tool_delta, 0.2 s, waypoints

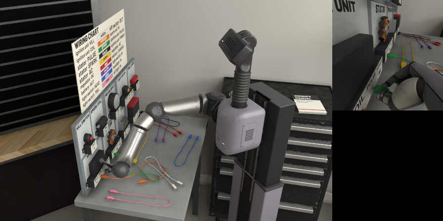R -284 1067 1312, -65 71 27, 39 0 92, 0, tips 12 31 103, 13 49 106, 5 38 52, -9 37 47. Base. Camera 1122, 0 49 87, 100 1 0

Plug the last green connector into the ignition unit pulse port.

R506498507500501501499t506533481i509464476m500500500r500500500 B500500500
